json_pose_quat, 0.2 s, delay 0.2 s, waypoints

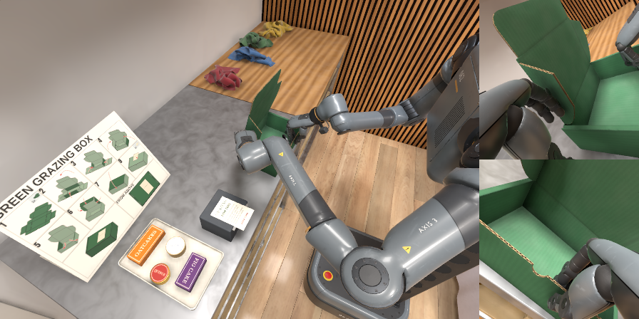R 492 -87 856, 2 0 -100, 100 1 2, 0, tips 16 37 123, 24 50 125, 6 50 123, -13 49 121. L 599 118 935, 18 -28 -94, -54 78 -33, 61, tips 17 -7 123, 27 -83 125, 6 -86 125, -16 -86 121. Base. Camera 356 658 1555, 30 -59 -75, -89 -45 -1
{"right": {"position": [0.492, -0.087, 0.856], "rotation": [0.006, 0.704, 0.710, 0.006], "gripper": 0.000, "thumb": [0.016, 0.037, 0.123], "index": [0.024, 0.050, 0.125], "middle": [0.006, 0.050, 0.123], "ring": [-0.013, 0.049, 0.121]}, "left": {"position": [0.599, 0.118, 0.935], "rotation": [0.048, -0.294, 0.941, -0.162], "gripper": 0.061, "thumb": [0.017, -0.007, 0.123], "index": [0.027, -0.083, 0.125], "middle": [0.006, -0.086, 0.125], "ring": [-0.016, -0.086, 0.121]}, "base": [0.000, 0.000, 0.000]}

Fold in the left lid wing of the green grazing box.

{"right": {"position": [0.491, -0.086, 0.847], "rotation": [0.002, 0.708, 0.706, 0.002], "gripper": 0.001, "thumb": [0.021, 0.066, 0.109], "index": [0.022, 0.031, 0.115], "middle": [0.006, 0.046, 0.121], "ring": [-0.012, 0.045, 0.119]}, "left": {"position": [0.595, 0.082, 0.935], "rotation": [0.074, -0.431, 0.886, -0.153], "gripper": 0.063, "index": [0.028, -0.089, 0.125]}, "base": [0.000, 0.000, 0.001]}
